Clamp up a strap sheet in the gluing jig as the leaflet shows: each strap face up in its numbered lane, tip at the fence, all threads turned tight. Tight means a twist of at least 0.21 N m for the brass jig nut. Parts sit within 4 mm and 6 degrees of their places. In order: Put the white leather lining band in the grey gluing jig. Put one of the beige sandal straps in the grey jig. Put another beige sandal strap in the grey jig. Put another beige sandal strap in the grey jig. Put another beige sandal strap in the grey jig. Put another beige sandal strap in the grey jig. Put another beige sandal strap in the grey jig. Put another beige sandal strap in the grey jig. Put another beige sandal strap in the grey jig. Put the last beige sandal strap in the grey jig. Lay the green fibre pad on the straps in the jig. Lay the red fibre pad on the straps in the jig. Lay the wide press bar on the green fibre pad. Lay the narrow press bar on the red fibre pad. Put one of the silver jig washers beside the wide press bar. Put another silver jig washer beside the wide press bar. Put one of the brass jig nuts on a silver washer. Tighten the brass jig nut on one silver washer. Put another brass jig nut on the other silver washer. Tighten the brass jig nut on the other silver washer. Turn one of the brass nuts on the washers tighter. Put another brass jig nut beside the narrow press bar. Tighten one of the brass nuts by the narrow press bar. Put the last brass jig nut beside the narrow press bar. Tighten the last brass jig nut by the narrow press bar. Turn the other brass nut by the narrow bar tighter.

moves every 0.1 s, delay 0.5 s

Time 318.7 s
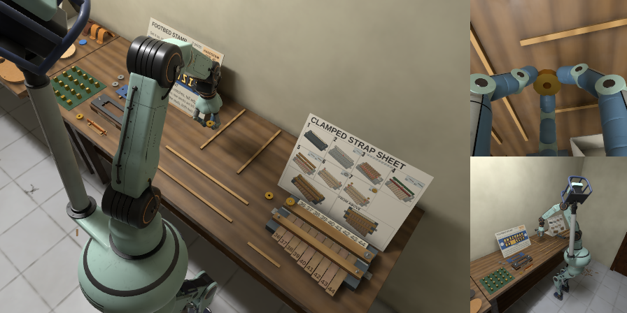C553 R480753477500600501597500526023t500479646i517508646m483509646e455632416

R544502459499471499500
R544502459499470499500
R544502458499470499500
R544502458498470499500
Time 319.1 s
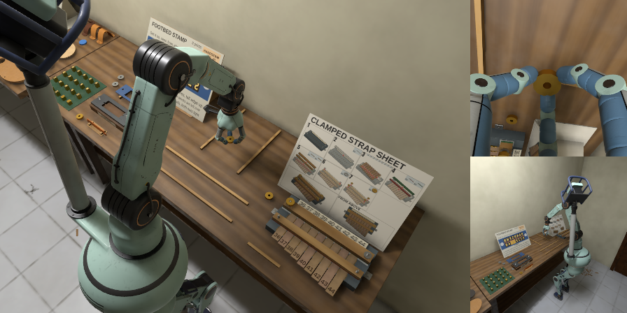C553 R499754459499600501576500565023t500479646i517508646m483509646e461630409

R544502459498470499500
R545502459499470499500
R545502459499470499500
R544502459499470499500
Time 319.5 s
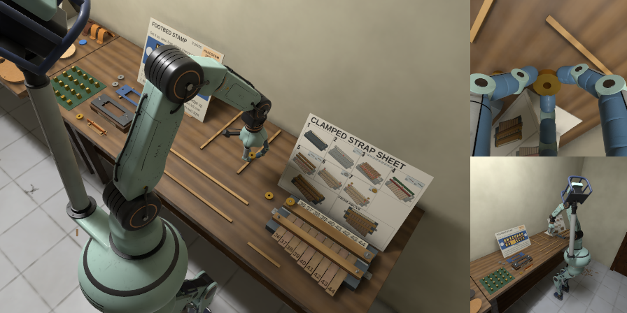C553 R518755441499600501540499592023t500479646i517508646m483509646e468631404

R544502459499470499500
R545502459499470499500
R545502458499470499500
R544502459499471499500
